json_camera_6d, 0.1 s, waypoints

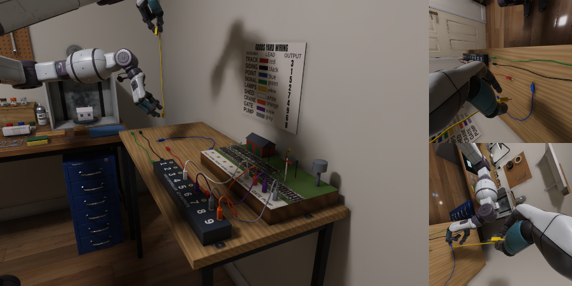R -230 -461 1134, 20 72 66, -87 -17 45, 0, tips 23 45 153, 26 71 155, 9 56 79. L -256 -148 1278, 65 56 51, 1 -67 74, 18, tips 21 -31 153, 23 -85 155, 8 -54 92. Base. Camera 445, 1 -94 -33
{"right": {"position": [-0.230, -0.461, 1.134], "rotation": [-0.441, 0.671, -0.596, -0.875, -0.172, 0.453], "gripper": 0.000, "thumb": [0.023, 0.045, 0.153], "index": [0.026, 0.071, 0.155], "middle": [0.009, 0.056, 0.079]}, "left": {"position": [-0.256, -0.148, 1.278], "rotation": [-0.759, 0.477, 0.444, 0.009, -0.674, 0.739], "gripper": 0.018, "thumb": [0.021, -0.031, 0.153], "index": [0.023, -0.085, 0.155], "middle": [0.008, -0.054, 0.092]}, "base": [0.000, 0.000, 0.000]}

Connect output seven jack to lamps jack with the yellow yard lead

{"right": {"position": [-0.229, -0.460, 1.135], "rotation": [-0.438, 0.675, -0.594, -0.876, -0.172, 0.452], "gripper": 0.000, "thumb": [0.027, 0.065, 0.146], "index": [0.028, 0.050, 0.147], "middle": [0.009, 0.055, 0.079]}, "left": {"position": [-0.240, -0.142, 1.280], "rotation": [-0.758, 0.478, 0.444, -0.005, -0.685, 0.729], "gripper": 0.018, "thumb": [0.021, -0.031, 0.153], "index": [0.023, -0.085, 0.155], "middle": [0.008, -0.054, 0.092]}, "base": [0.000, 0.000, 0.001]}
